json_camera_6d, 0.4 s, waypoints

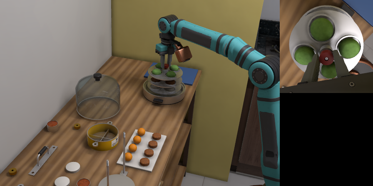R 135 -147 1930, -3 86 51, 86 -24 45, 30. Camera 1019, 3 -86 -50
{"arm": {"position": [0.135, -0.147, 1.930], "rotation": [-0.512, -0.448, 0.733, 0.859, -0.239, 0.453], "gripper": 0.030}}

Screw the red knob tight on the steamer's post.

{"arm": {"position": [0.135, -0.148, 1.929], "rotation": [-0.231, -0.497, 0.836, 0.973, -0.096, 0.212], "gripper": 0.022}}
